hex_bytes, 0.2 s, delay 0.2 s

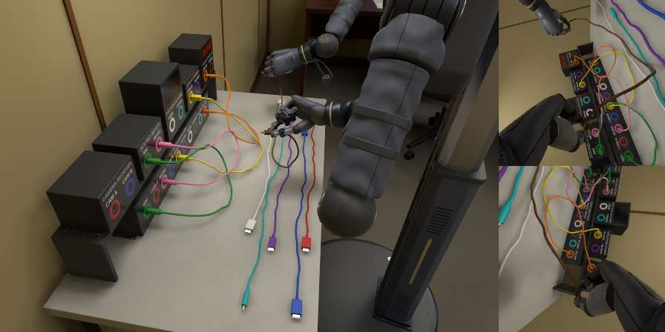R 63 516 1183, -53 56 63, -78 -4 -63, 0, tips 13 36 125, 16 57 126, 6 45 65, -10 42 58, -22 41 53. L 61 487 768, -87 40 -27, 34 13 -93, 0, tips 13 -36 124, 16 -57 125, 7 -45 63, -10 -43 56, -22 -41 51. Base. Camera 673, 0 61 79, 100 0 0

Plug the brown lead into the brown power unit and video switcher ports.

77A7FD8366BD80171DFFF7F580D7FF8008008008008018118008008008008008007FD5BF8559128008E8FF8800800800800800800800800800800800800800800800800800800
